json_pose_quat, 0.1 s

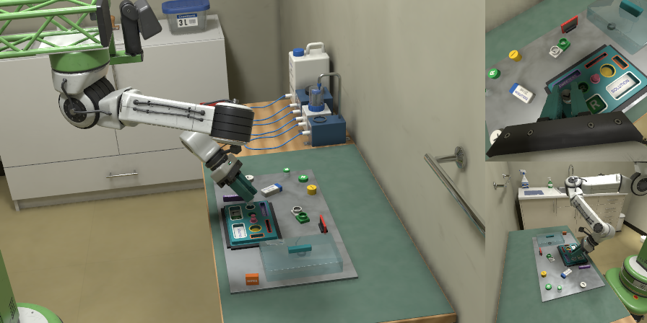R 720 72 872, 61 -28 -74, -42 -91 0, 21. Base. Camera 598 -1555 1861, 6 88 -47, 99 -10 -7
{"arm": {"position": [0.720, 0.072, 0.872], "rotation": [0.078, 0.911, -0.198, 0.354], "gripper": 0.021}, "base": [0.000, 0.000, 0.000]}

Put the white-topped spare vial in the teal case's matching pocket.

{"arm": {"position": [0.721, 0.072, 0.865], "rotation": [0.078, 0.911, -0.199, 0.353], "gripper": 0.018}, "base": [0.000, 0.000, 0.001]}
